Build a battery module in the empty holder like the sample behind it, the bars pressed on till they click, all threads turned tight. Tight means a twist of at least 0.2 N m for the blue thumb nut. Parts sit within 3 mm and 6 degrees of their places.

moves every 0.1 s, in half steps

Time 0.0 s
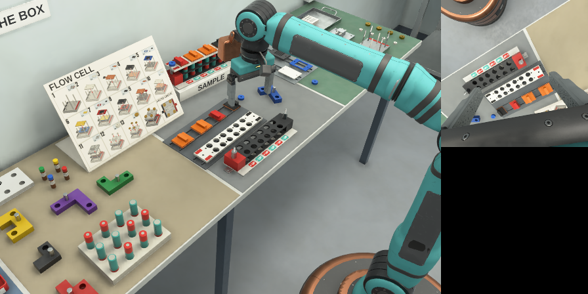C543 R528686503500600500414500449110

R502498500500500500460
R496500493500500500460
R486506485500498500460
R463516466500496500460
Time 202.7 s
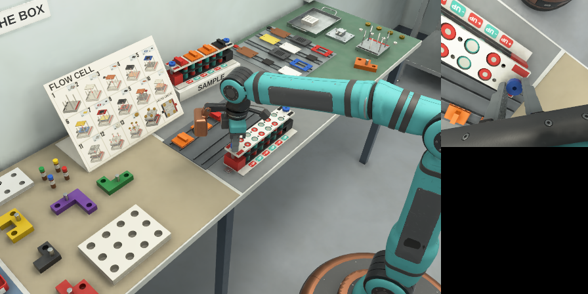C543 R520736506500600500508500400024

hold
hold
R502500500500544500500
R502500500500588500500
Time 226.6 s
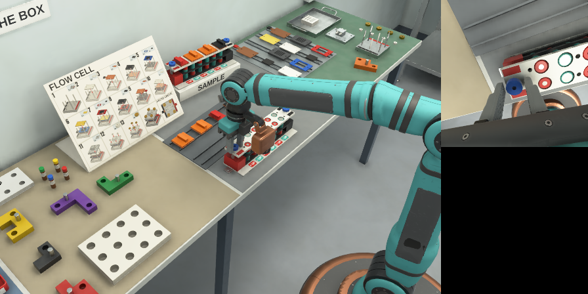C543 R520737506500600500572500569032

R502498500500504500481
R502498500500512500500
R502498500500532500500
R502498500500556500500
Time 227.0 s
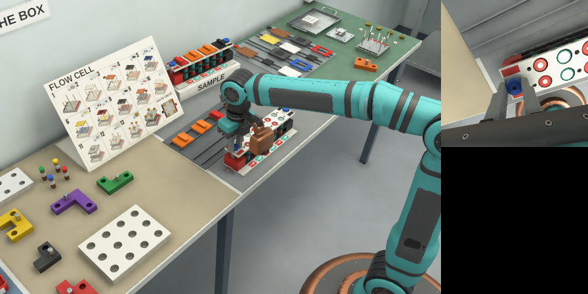C543 R520737506500600500579500562023

R502498500500590500500
R502498500500616500500
R502498500500632500500
R502498501500634500500
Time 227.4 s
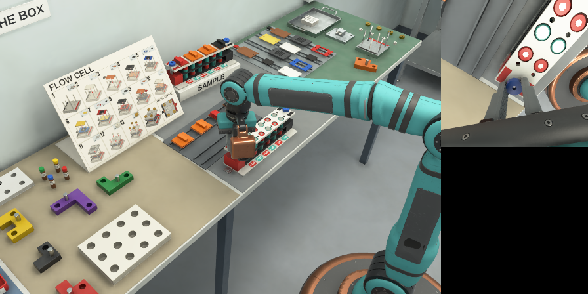C543 R520737506500600500600500503023

R502498501500610500500
R502498501500584500500
R504498501500560500500
R504498501500552500500
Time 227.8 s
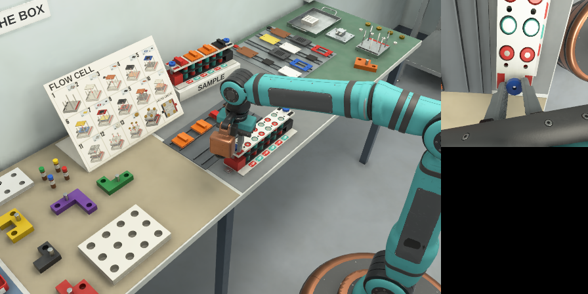C543 R520737506500600500590500456023

R504498501500548500500
R504498501500552500500
R504498501500576500500
R504498501500604500500
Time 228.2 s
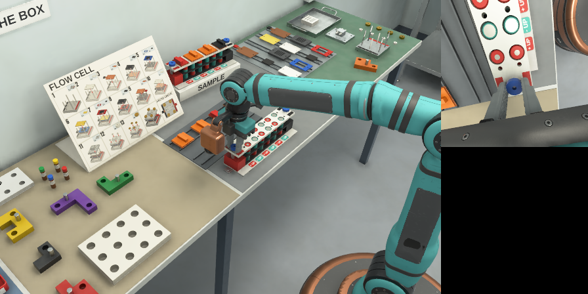C543 R520737506500600500570500428023

R504498499500628500500
R504498499502638500500
R504498499502640500500
R504498499502636500500
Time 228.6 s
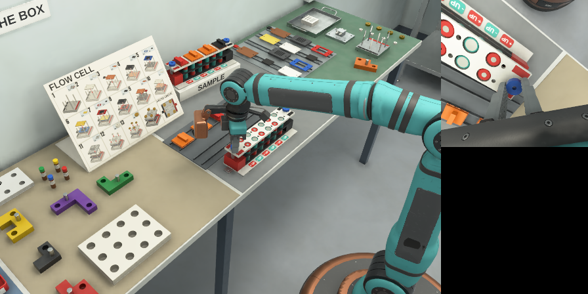C543 R520737506500600500501500400023

R504498499502612500500
R504498499500584500500
R504498499500562500500
R504498499500552500500
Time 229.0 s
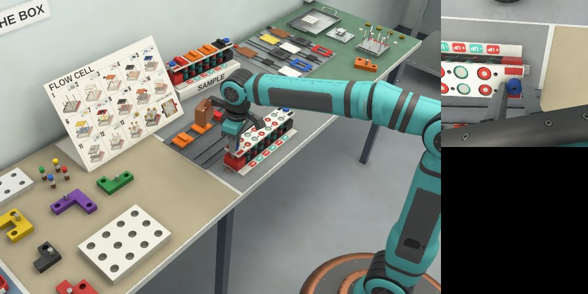C543 R520737507500600500457500410023

R504498499500548500500
R504498499500552500500
R504498499500576500500
R504498499500604500500
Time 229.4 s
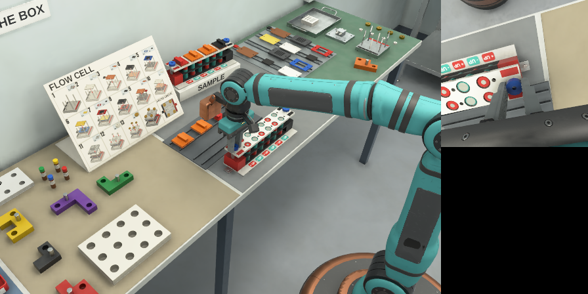C543 R520737507500600500426500433023

R504498499500626500500
R504498499500636500500
R503498497500640500500
R503498497500638500500
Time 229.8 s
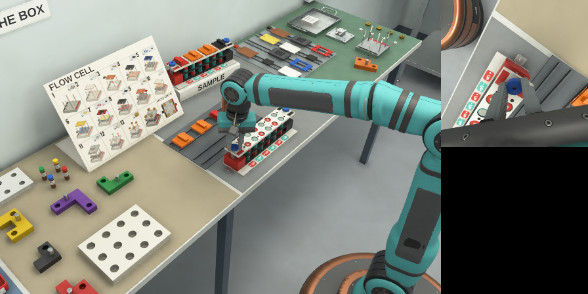C543 R520738507500600500400500502023

R503498497500612500500
R503498497500584500500
R503498497500560500500
R501498498500552500500
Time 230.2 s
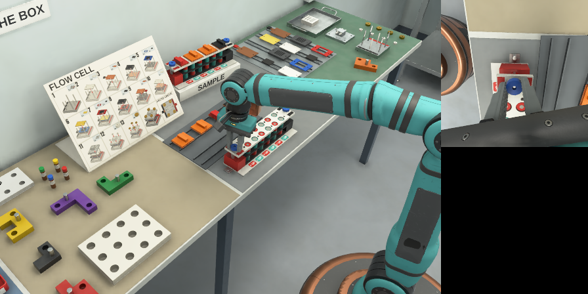C543 R520738507500600500413500549023

R501498498500548500500
R501498498500552500500
R501498498500576500500
R501498498500604500500
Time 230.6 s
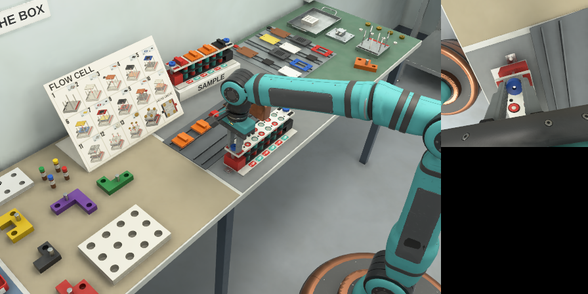C543 R520738507500600500435500576023

R501498498500628500500
R501498498500634500500
R501498498500620500500
R502498500500600500500
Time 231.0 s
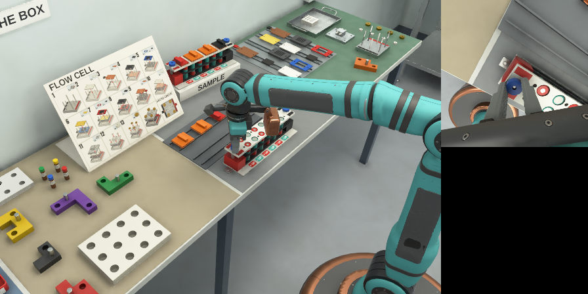C543 R520738506500600500500500600023

R502498500500572500500
R502498500500548500500
R502498500500526500500
hold
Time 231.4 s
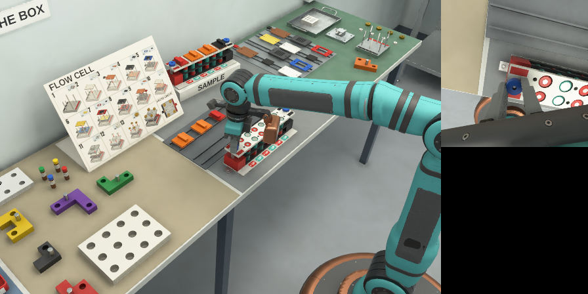C543 R520738506500600500527500596023

hold
R502496500500502500500
hold
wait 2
R502496500500496500510
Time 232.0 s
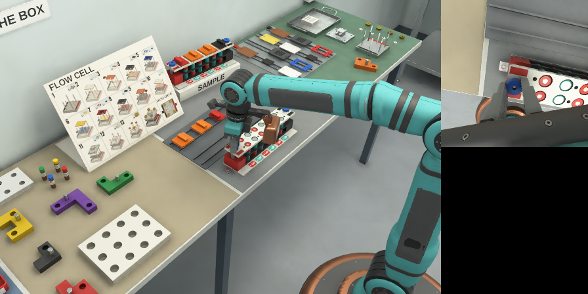C543 R520738506500600500528500596023

R502496500500488500500
R502498500500468500500
R502498500500444500500
R502498500500410500500
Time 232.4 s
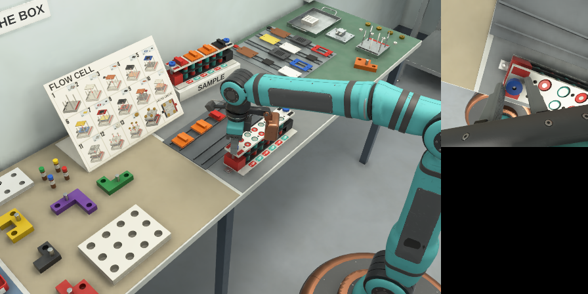C543 R520738507500600500508500600033

R502498500500384500500
R502498500500368500500
R502498500500362500500
R504498499500360500500
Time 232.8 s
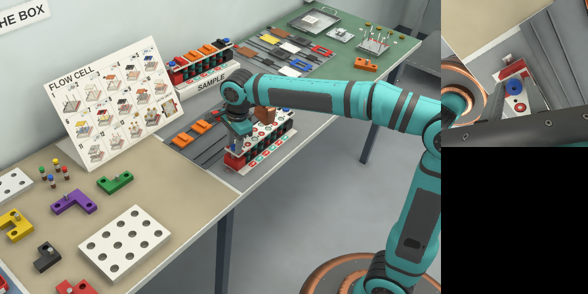C543 R520738507500600500440500580033

R503496497500358500500
R503496497500358500500
R502496500500358500500
R502498500500358500500
